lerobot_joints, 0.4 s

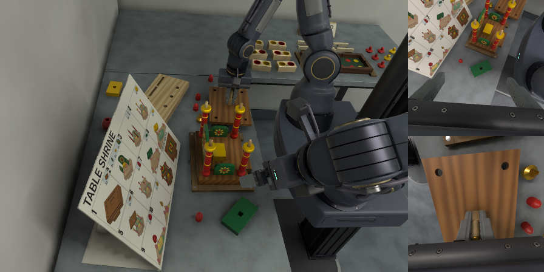R joints 15 20 3 134 -46 30 -57, 308 -261 858, 0 0 -100, 100 -6 0, 12. L joints -15 -12 -29 107 6 77 -88, 334 273 1125, 16 -50 -85, -95 -31 0, 110. Torso joints 515. Base. Camera 532 621 1587, -11 -69 -72, -99 6 10
{"right_j1.pos": 14.8, "right_j2.pos": 20.5, "right_j3.pos": 3.4, "right_j4.pos": 134.0, "right_j5.pos": -45.9, "right_j6.pos": 29.6, "right_j7.pos": -56.7, "right_grip.pos": 11, "left_j1.pos": -15.4, "left_j2.pos": -12.0, "left_j3.pos": -29.2, "left_j4.pos": 106.8, "left_j5.pos": 6.3, "left_j6.pos": 76.7, "left_j7.pos": -88.2, "left_grip.pos": 100, "t1.pos": 515.3, "forward.pos": 0.0, "left.pos": 0.0, "turn_left.pos": 0.0}

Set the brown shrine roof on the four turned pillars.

{"right_j1.pos": 15.6, "right_j2.pos": 6.4, "right_j3.pos": 10.8, "right_j4.pos": 130.8, "right_j5.pos": -30.2, "right_j6.pos": 45.5, "right_j7.pos": -69.2, "right_grip.pos": 0, "left_j1.pos": -15.4, "left_j2.pos": -12.0, "left_j3.pos": -29.2, "left_j4.pos": 106.8, "left_j5.pos": 6.4, "left_j6.pos": 76.7, "left_j7.pos": -88.3, "left_grip.pos": 100, "t1.pos": 515.5, "forward.pos": -0.2, "left.pos": 0.0, "turn_left.pos": 0.0}
